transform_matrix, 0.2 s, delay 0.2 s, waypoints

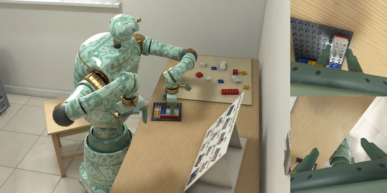R 404 -411 234, 1 0 -100, -55 -83 -1, 110. L 429 -17 44, 1 -1 -100, 32 -95 2, 41. Base. Camera 971 -1417 1144, -37 74 -56, 91 42 -5
right matrix: 0.834 -0.552 0.005 0.404 -0.552 -0.834 0.005 -0.411 0.002 -0.007 -1.000 0.234; gripper: 0.110
left matrix: 0.948 0.318 0.014 0.429 0.318 -0.948 -0.014 -0.017 0.009 0.018 -1.000 0.044; gripper: 0.041
base: 0.000 0.000 0.000

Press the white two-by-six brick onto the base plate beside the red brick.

right matrix: 0.834 -0.552 0.005 0.404 -0.552 -0.834 0.005 -0.410 0.002 -0.007 -1.000 0.233
left matrix: 0.948 0.319 0.013 0.431 0.319 -0.948 -0.014 -0.006 0.008 0.018 -1.000 0.072; gripper: 0.046
